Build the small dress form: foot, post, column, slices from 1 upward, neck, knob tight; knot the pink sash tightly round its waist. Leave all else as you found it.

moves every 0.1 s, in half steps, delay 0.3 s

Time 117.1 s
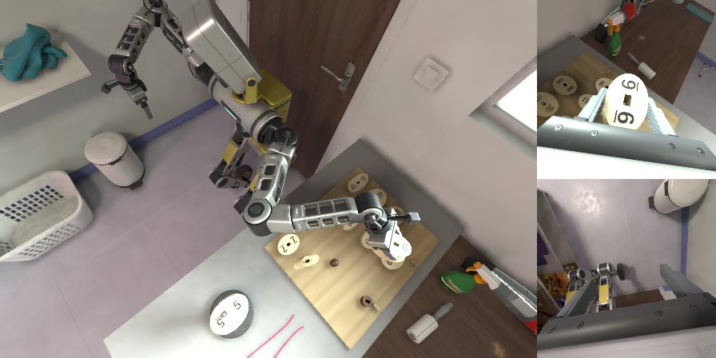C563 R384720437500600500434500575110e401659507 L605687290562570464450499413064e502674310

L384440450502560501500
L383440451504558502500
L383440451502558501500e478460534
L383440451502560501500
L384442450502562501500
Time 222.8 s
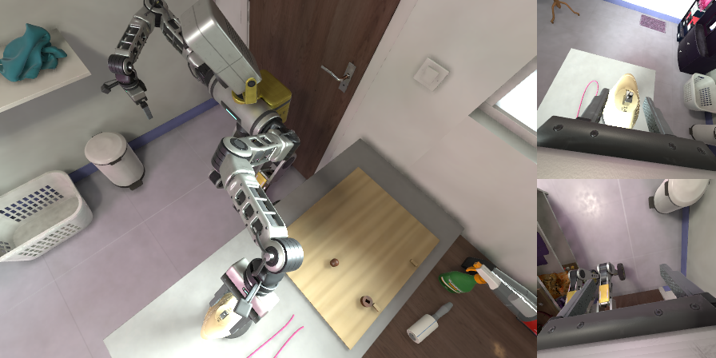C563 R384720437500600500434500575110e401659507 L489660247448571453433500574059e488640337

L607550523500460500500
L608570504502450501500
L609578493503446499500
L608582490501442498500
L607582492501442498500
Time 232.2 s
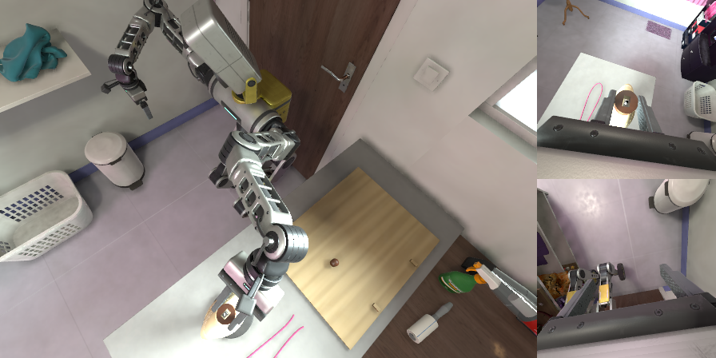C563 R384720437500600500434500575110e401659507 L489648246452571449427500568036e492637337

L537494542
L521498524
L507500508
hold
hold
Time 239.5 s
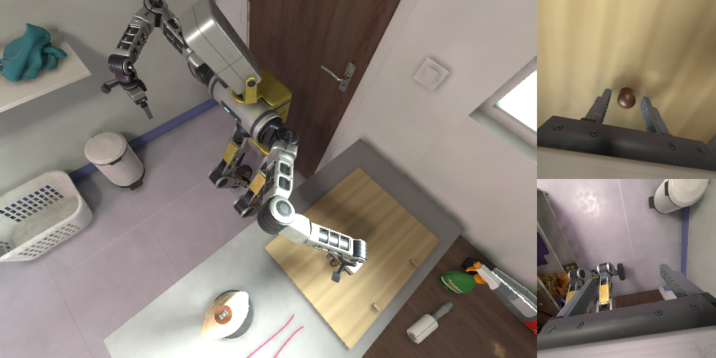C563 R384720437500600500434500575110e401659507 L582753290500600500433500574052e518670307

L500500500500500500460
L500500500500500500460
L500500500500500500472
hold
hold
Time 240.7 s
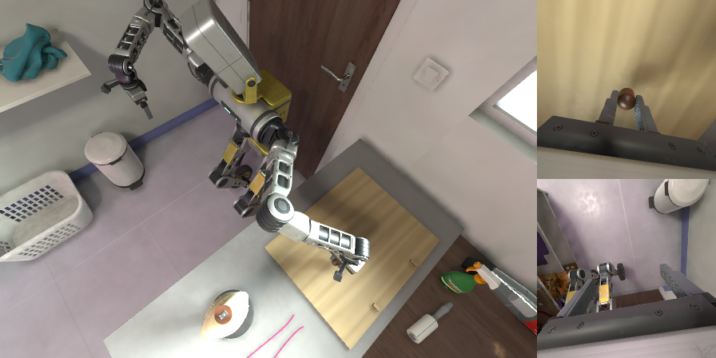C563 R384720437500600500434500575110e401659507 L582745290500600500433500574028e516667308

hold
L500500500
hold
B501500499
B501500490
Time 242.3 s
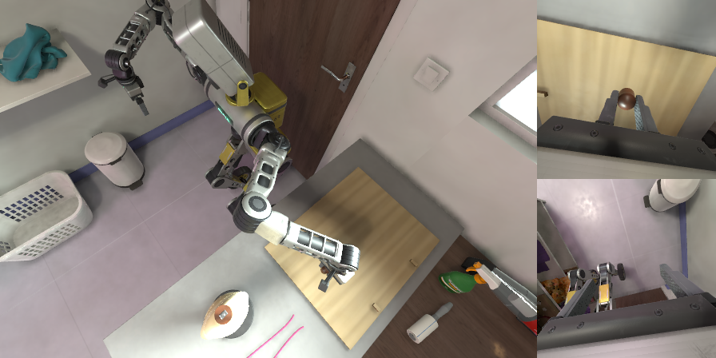C563 R376720438500600500439500579110e395659504 L564733279500600500437500578028e496662301

B550501513
B539500511
B526500507
B511500503
hold
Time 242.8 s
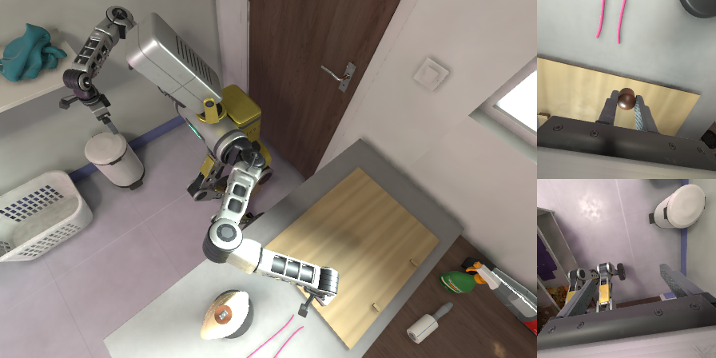C563 R353720414500600500435500576110e372659484 L550733265500600500433500575028e483662286

hold
R500500500
hold
hold
hold
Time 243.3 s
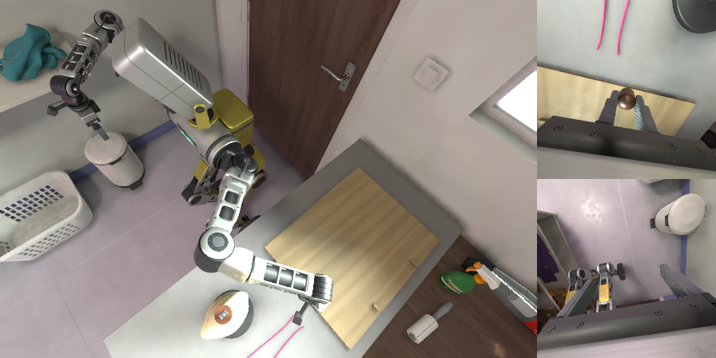C563 R349720409500600500434500575110e366659479 L547733262500600500433500574028e479662281

L498474486
L497446471
L497414458
L496394446
L494384441
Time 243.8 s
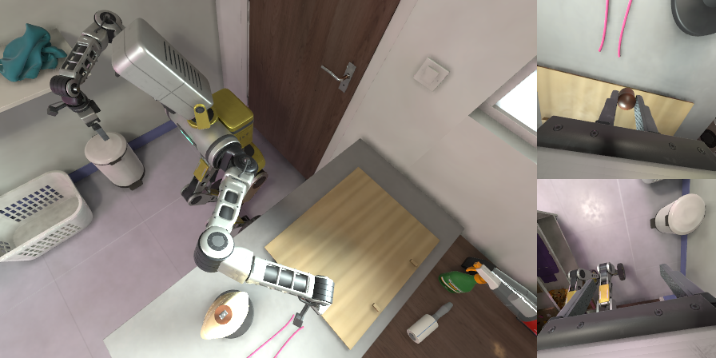C563 R348720409500600500434500575110e366659479 L546727259500600500433500574028e479661282

L493384443
L487380455
L475378474
L460380504
L447386529e479436545
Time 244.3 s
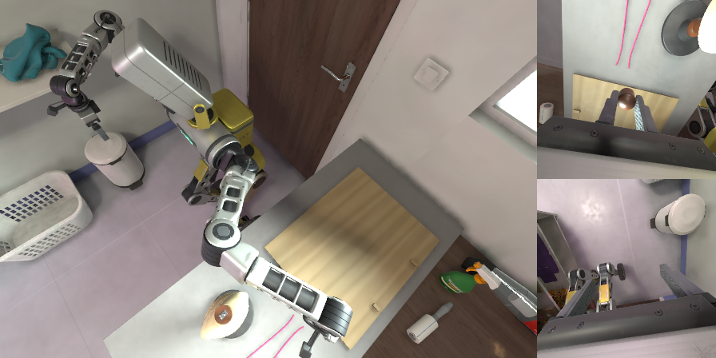C563 R348720409500600500434500575110e366659478 L544697244500600500433500574028e485652285

L438394547e466420566
L434400554e466422575
L426402539e476438569
L423404519e489462548
L429424502e498480526
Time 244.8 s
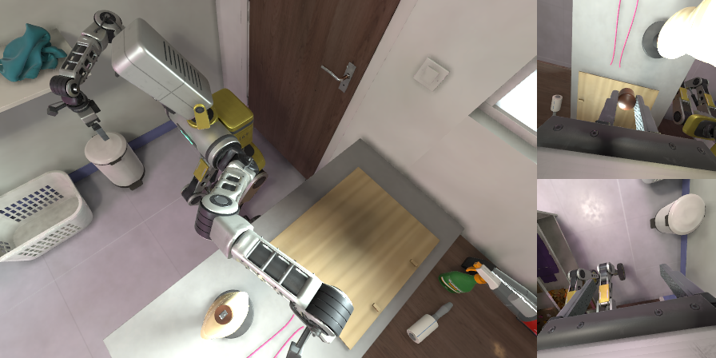C563 R348720409500600500434500575110e366659478 L530666252500600499433501574028e480635299

L437450490e506484519
L443462484e525476526
L430470482e523476525
L404488478e491492513
L393508472e468504501
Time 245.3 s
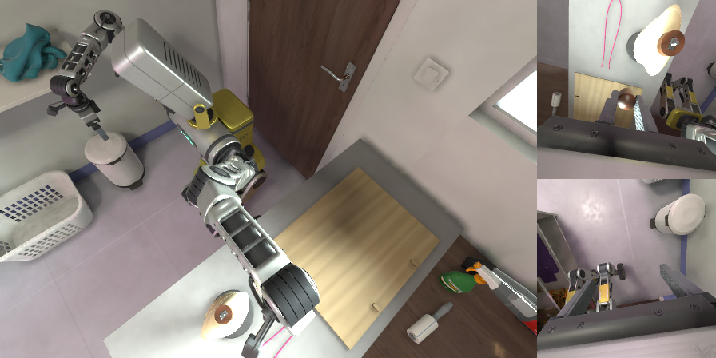C563 R348720409500600500434500575110e366659478 L513649253500600500432500574028e479629307

L409518476e467508499
L443516484
L474508493
hold
hold
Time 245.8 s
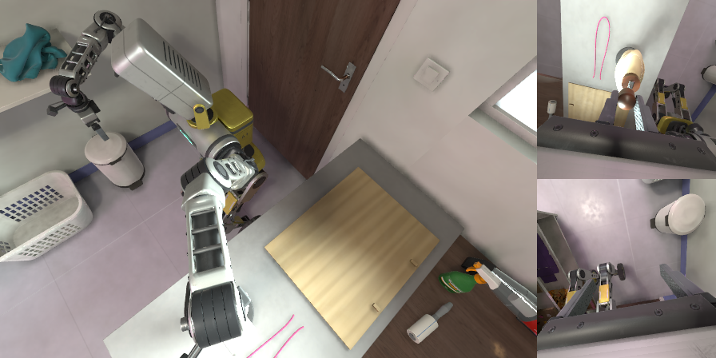C563 R348720409500600500434500575110e366659479 L489649247500600500432500574028e475627310

hold
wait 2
L504500502
hold
hold
L500500500
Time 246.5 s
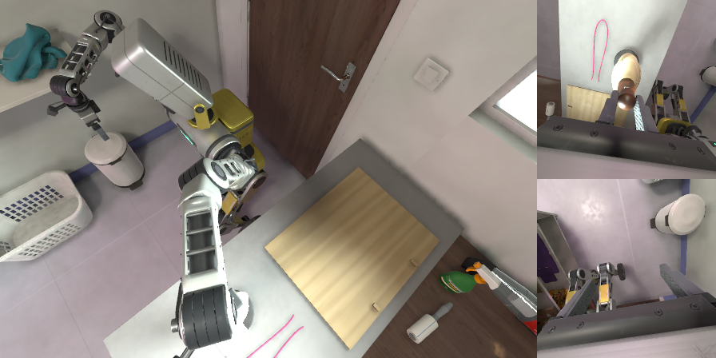C563 R348720409500600500434500575110e366659479 L488649247500600500433500574028e475627310

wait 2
L498504499
L498510499
L498512499
L500510500
L500506500
hold
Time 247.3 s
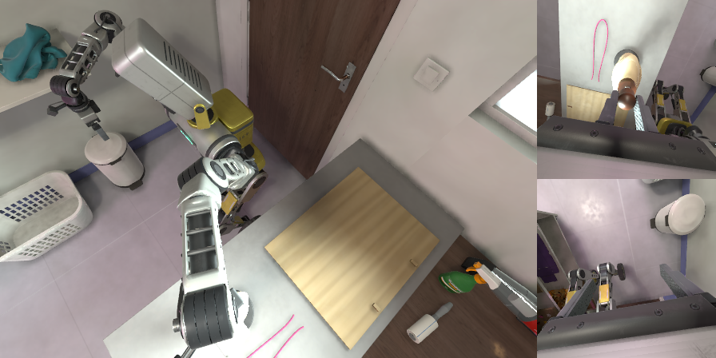C563 R348720409500600500434500575110e366659479 L488650247500600500433500574028e474627310

hold
L500506500
L500514500
L500512500
hold
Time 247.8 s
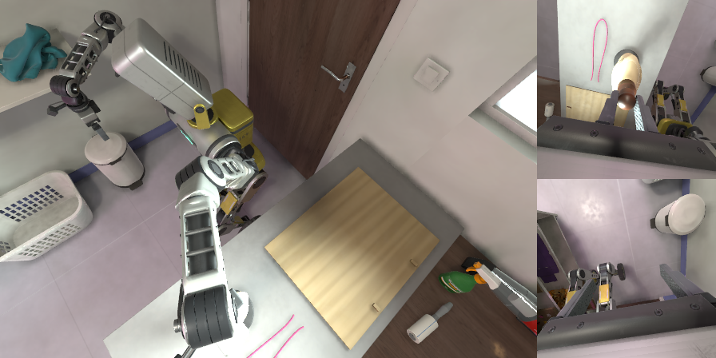C563 R348720409500600500434500575110e366659479 L488652247500600500433500574028e473627311

hold
L500504500500500500514
hold
hold
hold
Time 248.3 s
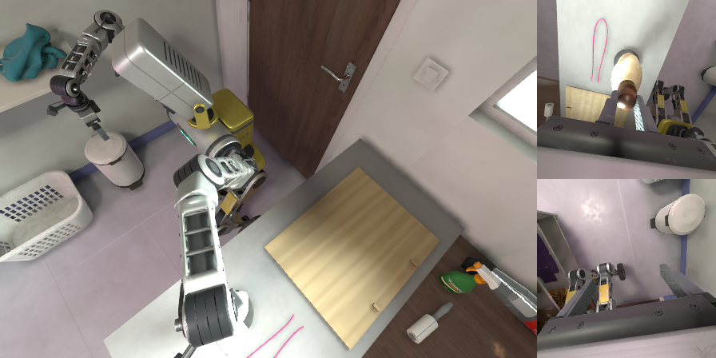C563 R348720409500600500434500575110e366659479 L488653247500600500433500574032e472627312

L501500498500492500500
L501500498500456500500
L500500500500416500500
L498500499500398500500
L500500500500394500500
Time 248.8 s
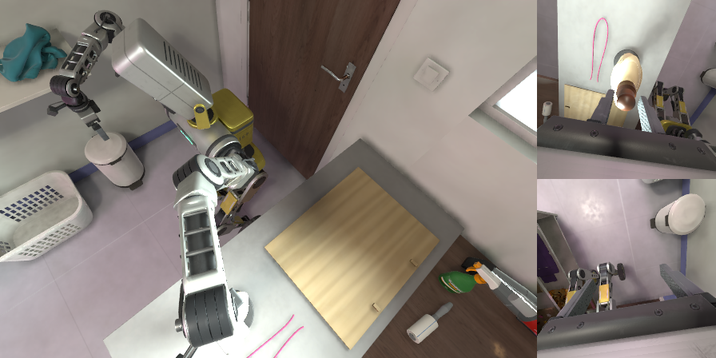C563 R348720409500600500434500575110e366659479 L488653247500600500428500569042e472627312

L500500500500394500500
L500500500500394500500e496504495
L500500500500394500500e502498501
L500500500499392502500e502498501
L500500500500392500500e498502499
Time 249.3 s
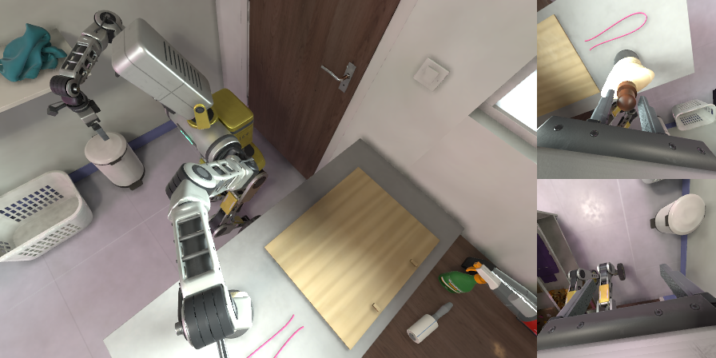C563 R348720409500600500434500575110e366659479 L488653247500600500404500472042e468631309

L500500500500394500500e502498501
L500500500500394500500
L502500501500394500500e500500500
L500500500500394500500
L500500500500394500500e502498501
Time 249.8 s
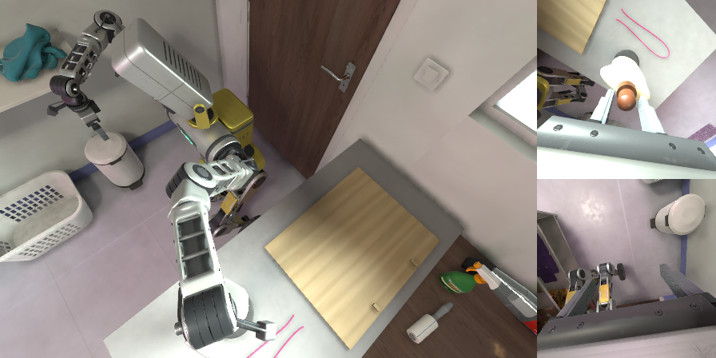C563 R348720409500600500434500575110e366659479 L488653247500600500462500407042e468630309

L498502499500394500500e504498502
L500500500499392502500e504498502
L500500500500392500500e499502497
L500500500500394500500e500500500
L500502500500394500500
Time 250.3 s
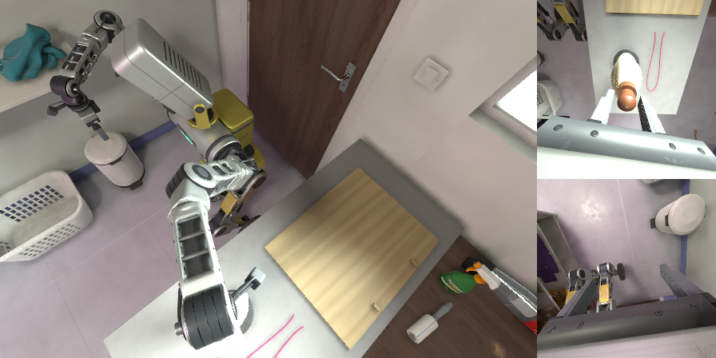C563 R348720409500600500434500575110e366659479 L488654247500600500566500425042e468631309

L502502501499400502460
L500502500500438500460
L500500500500478500468
hold
L500500500500508500500
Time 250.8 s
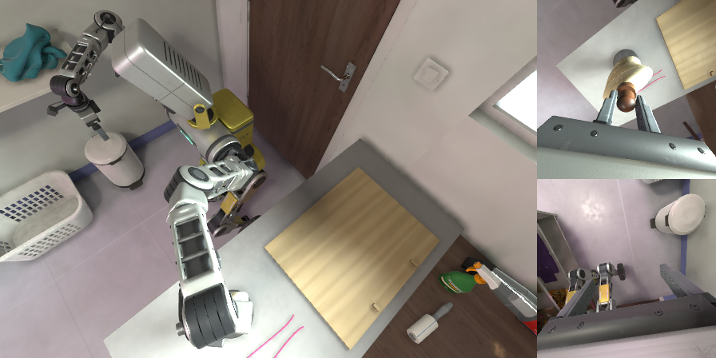C563 R348720409500600500434500575110e366659479 L488654247500600500600500501028e466632307

L500500500500550500500e509488509
L500500500500594500500
L500500500500614500500
L500500500500618500500
L500500500500618500500e519484512
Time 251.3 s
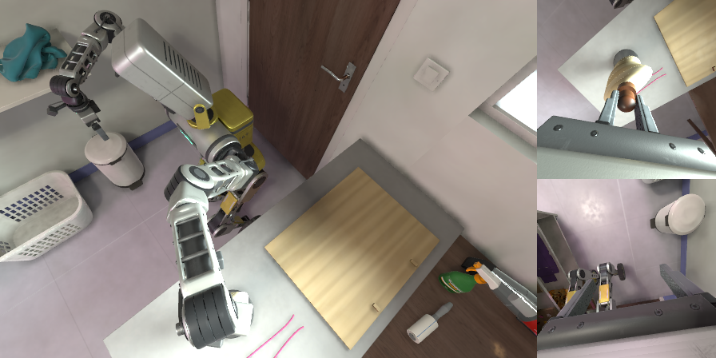C563 R348720409500600500434500575110e366659478 L488654247500600500594500467028e468631309

L500500500500618500500
L500500500500618500500
L500500500500618500500e522486509
L500500500500618500500
L500500500500618500500
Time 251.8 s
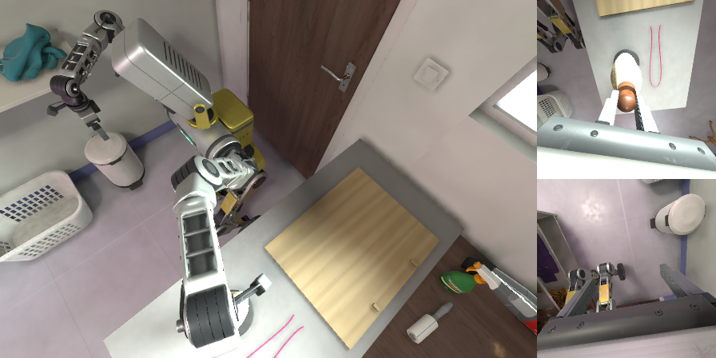C563 R348720409500600500434500575110e366659479 L488654247500600500513500401028e472627312

L500500500500618500500e524488510
L500500500500620500500
L500500500500618500500
L500500500500618500500
L500500500500618500500
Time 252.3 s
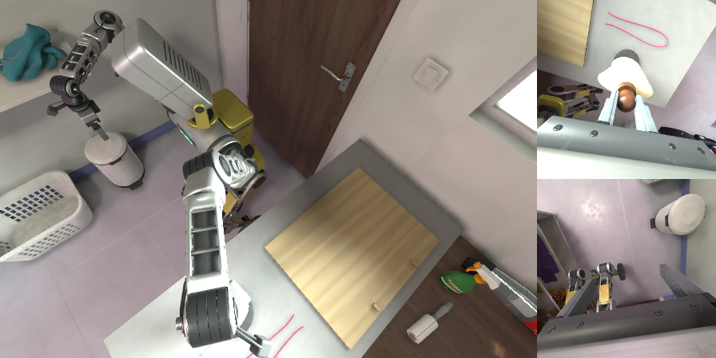C563 R348720409500600500434500575110e366659478 L488654247500600500417500444028e478624314

L500500500500618500500e505498503
L500500500500618500500e496500503
L500500500500618500500e499500502
L500500500500620500500e501500503
L500500500500620500500e499500502
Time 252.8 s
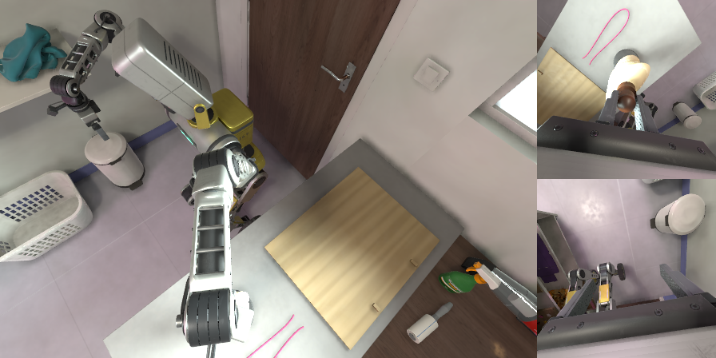C563 R348720409500600500434500575110e366659479 L488654247500600500408500539028e482623315

L500500500500618500500e497502501
L500500500500618500500e502500501
L500500500500618500500e502500501
L502500501500618500500e500500500
L500500500500618500500
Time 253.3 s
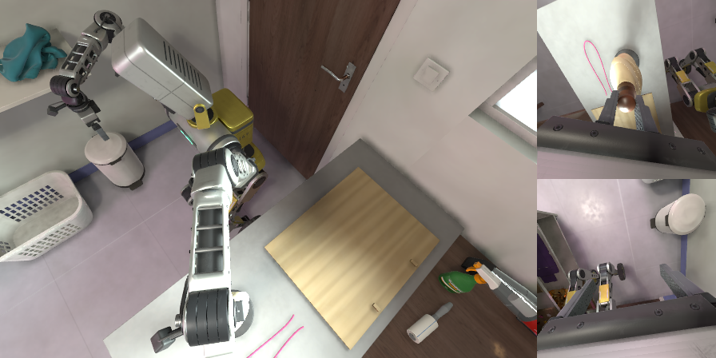C563 R348720409500600500434500575110e366659479 L488654247500600500505500600028e481623315

L500500500500610500500
L501500498500570500500
L500500500500526500500
L500500500
hold
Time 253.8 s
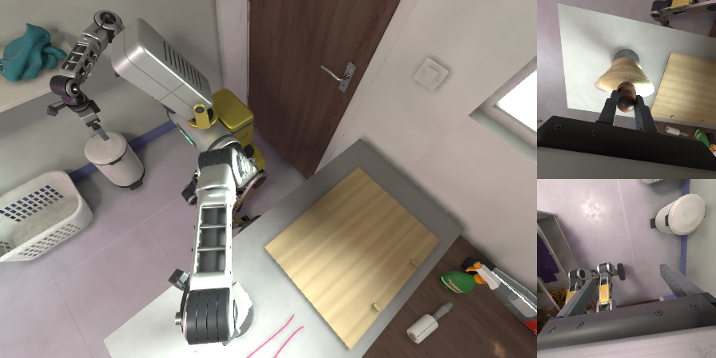C563 R348720409500600500434500575110e366659479 L488654247500600500584500554028e484622315

L500500500500500500514
hold
hold
hold
L500500500500492500500
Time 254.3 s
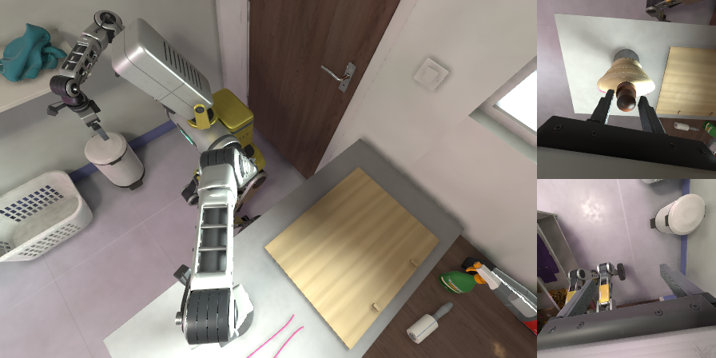C563 R348720409500600500434500575110e366659479 L488654247500600500586500552042e484622316

L500500500500452500500
L500500500500410500500
L500500500500390500500
L500500500500386500500
L500500500500386500500
L500500500500386500500
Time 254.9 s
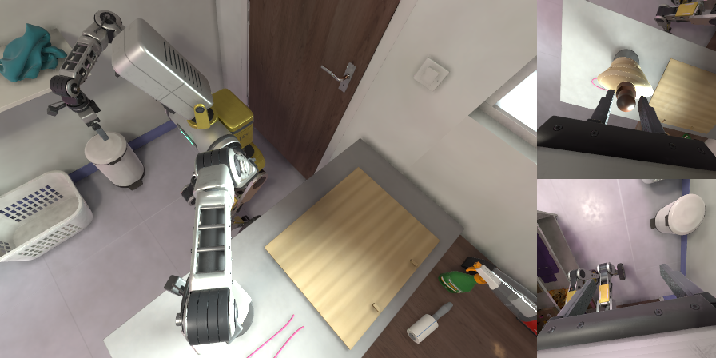C563 R348720409500600500434500575110e366659479 L488654247500600500554500584042e480623315

L500500500500386500500
L500500500500386500500e483508494
L500500500500388500500
L500500500500388500500
L500502500500386500500
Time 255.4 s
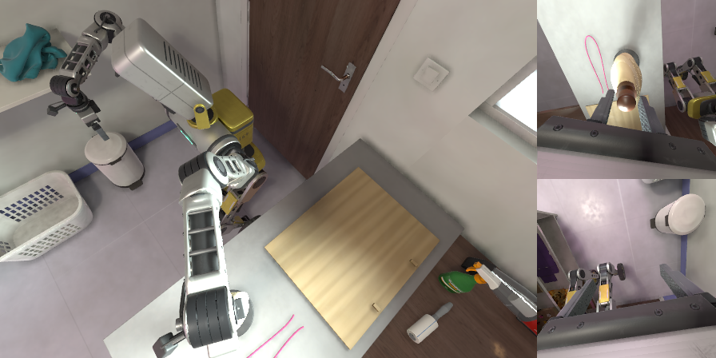C563 R348720409500600500434500575110e366659479 L488654247500600500452500588042e473626312

L500500500500386500500
L500500500500386500500
L500500500500386500500e489512490
L500500500500386500500e497504496
L500500500500386500500e498502499
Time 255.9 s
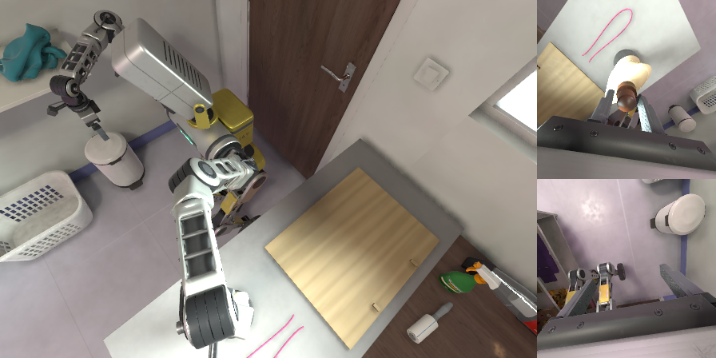C563 R348720409500600500434500575110e366659479 L488654247500600500400500501042e468630309

L500500500500386500500e500498500
L500500500500386500500e500500500
L500500500500386500500e500500500
L500500500500386500500
L500500500500386500500e499502497
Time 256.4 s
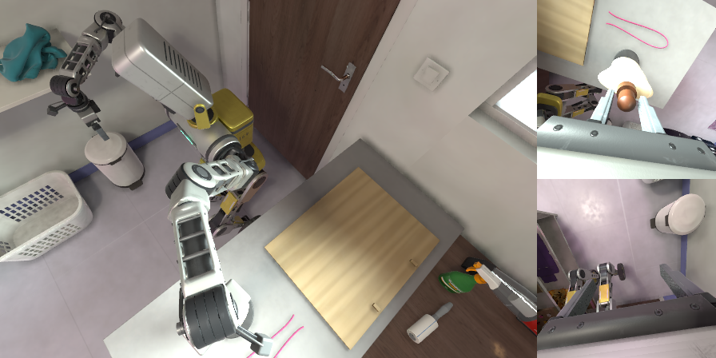C563 R348720409500600500434500575110e366659479 L488654247500600500442500419042e468631309

L500502500502386501500e504496502
L502500501500386500500e503498499
L500500500500386500500e502498501
L498500499500386500500
L500498500500394500460
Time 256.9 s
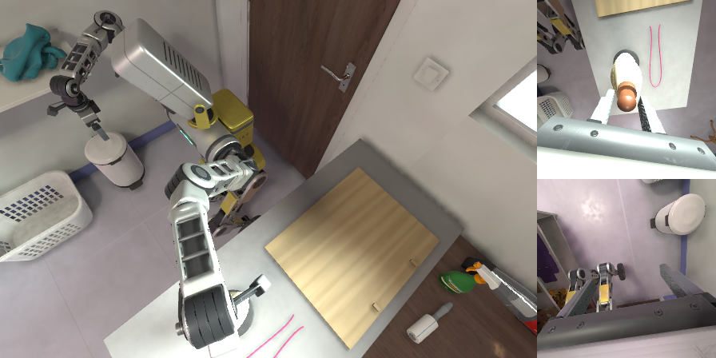C563 R348720409500600500434500575110e366659479 L488654247500600500553500415042e467631309

L500500500500434500460
L500500500500476500462
L500500500
L501500498500510500500e507494504
L500500500500550500500e511488510
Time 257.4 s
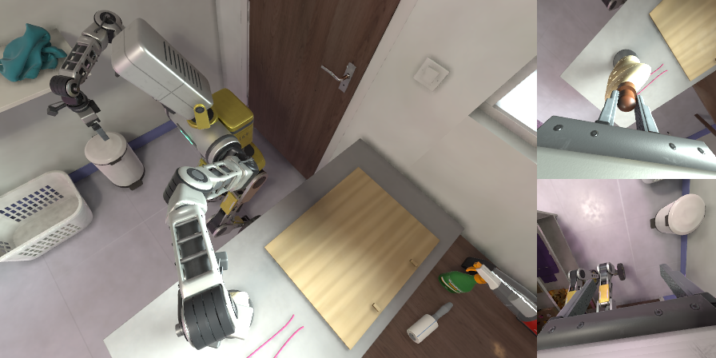C563 R348720409500600500434500575110e366659479 L488654247500600500598500480028e466632307

L500500500500594500500
L500500500500614500500
L500500500500618500500
L500500500500618500500e518482514
L500500500500618500500
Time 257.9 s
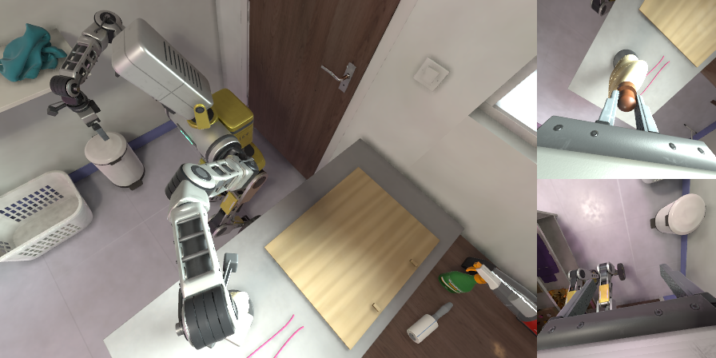C563 R348720409500600500434500575110e366659479 L488654247500600500585500448028e468631309

L500500500500618500500
L500500500500618500500
L500500500500618500500e526486511
L500500500500618500500
L500500500500618500500
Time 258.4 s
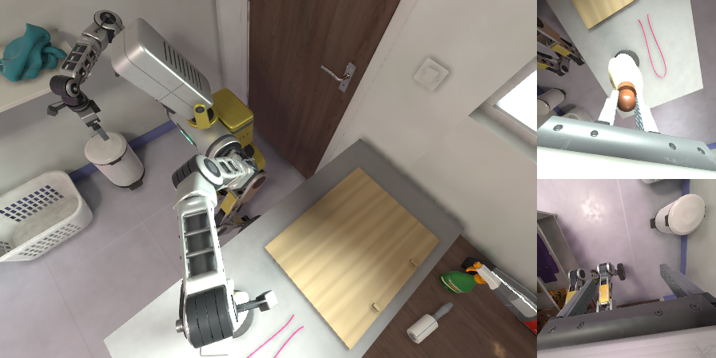C563 R348720409500600500434500575110e366659478 L488654247500600500481500402028e473626312

L500500500500618500500
L500500500500618500500e529488508
L500500500500620500500
L500500500500620500500e512496504
L500500500500618500500e498502499
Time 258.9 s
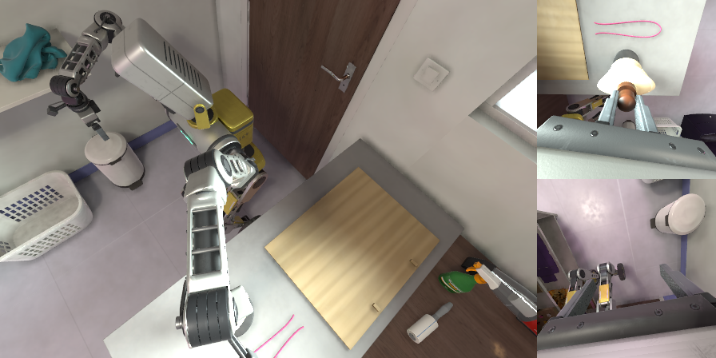C563 R348720409500600500434500575110e366659479 L488654247500600500404500473028e480623315

L500500500500618500500e494502499
L500500500500618500500e497500501
L500500500500618500500e502498501
L500500500500618500500e504500502
L502500501500618500500e502500501
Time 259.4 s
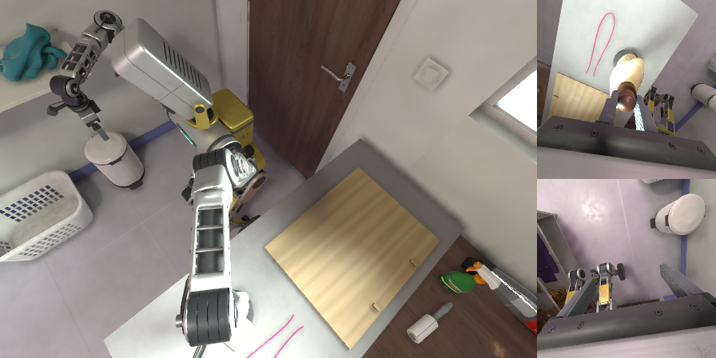C563 R348720409500600500434500575110e366659479 L488654247500600500433500574028e481623315

L500500500500618500500e497502501
L500500500500618500500e500500500
L500500500500620500500e502500501
L501500498500620500500
L500500500500610500500
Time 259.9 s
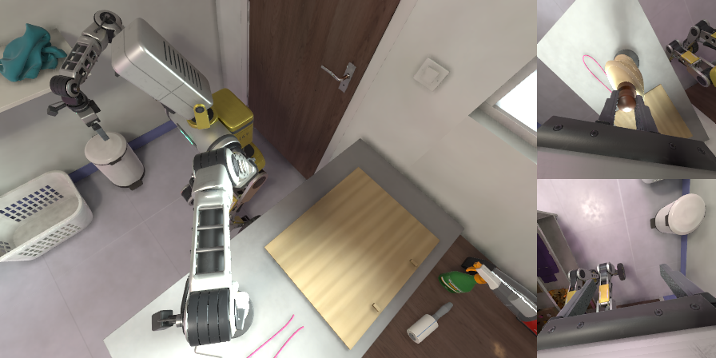C563 R348720409500600500434500575110e366659479 L488654247500600500525500597028e481623315

L500500500500568500500
L500500500500526500500
hold
hold
L500500500500498500514
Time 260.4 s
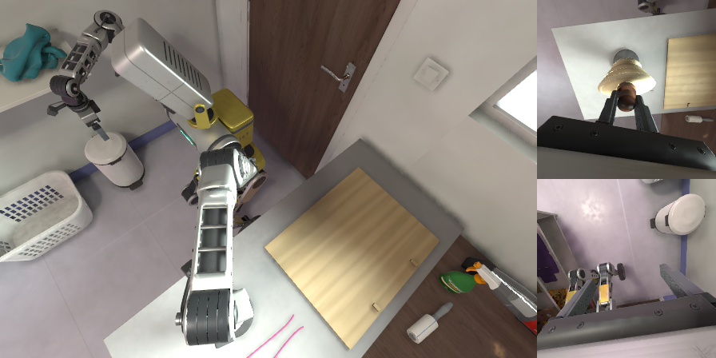C563 R348720409500600500434500575110e366659478 L488654247500600500594500535028e484622315

hold
hold
hold
L500500500500492500500
L500500500500452500500
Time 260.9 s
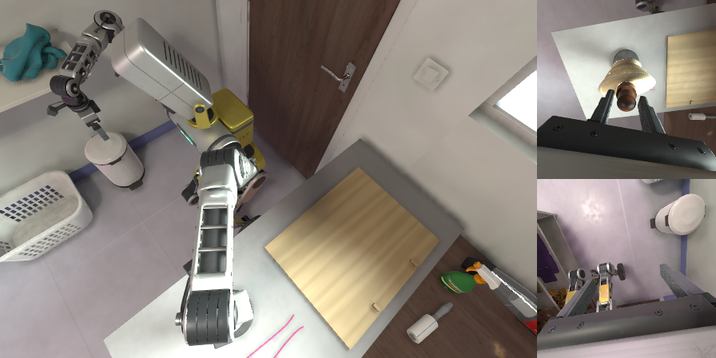C563 R348720409500600500434500575110e366659478 L488654247500600500594500533042e484622315

L500500500500408500500
L500500500500386500500
L500500500500382500500
L500500500500382500500
L500500500500382500500
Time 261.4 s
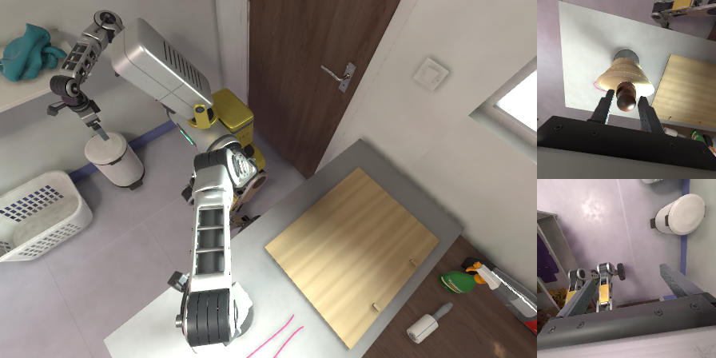C563 R348720409500600500434500575110e366659479 L488654247500600500561500579042e480623315

L500500500500382500500e480508494
L500500500500382500500
L500500500500382500500
L500500500500382500500
L500500500500382500500
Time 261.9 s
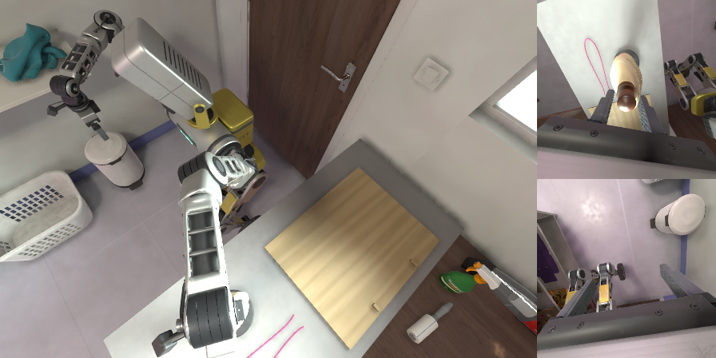C563 R348720409500600500434500575110e366659479 L488654247500600500457500590042e473626312

L500500500500382500500
L500502500500382500500
L500502500500382500500e491512491
L500500500500382500500e499504497
L500498500500382500500e501500498
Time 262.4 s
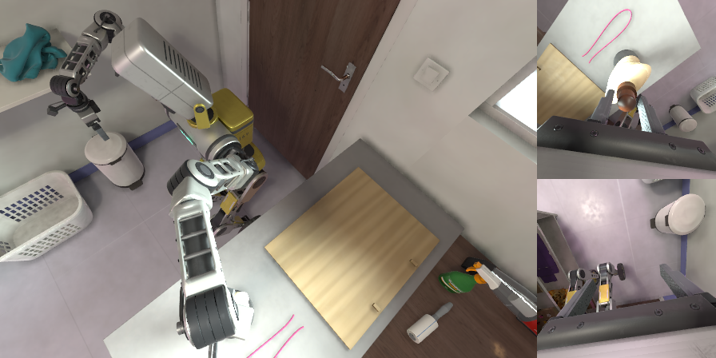C563 R348720409500600500434500575110e366659479 L488654247500600500400500501042e468630309

L500500500500382500500e499498497
L500502500500382500500e500500500
L500500500500382500500e501500498
L500498500500382500500e503498499
L500500500500382500500e503498499
